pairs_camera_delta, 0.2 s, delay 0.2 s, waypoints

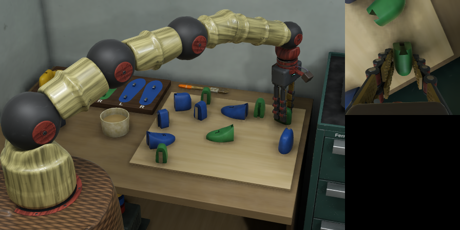R 366 -11 1874, 7 82 57, 72 -44 54, 34. Base. Camera 1822, -2 -85 -53

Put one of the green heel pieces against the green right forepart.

position x=-2 y=-12 z=-7 rotation rx=+0.2 ry=+0.3 rz=+0.3 grip=-34 | base forward=+0 left=+0 turn_left=+0.0
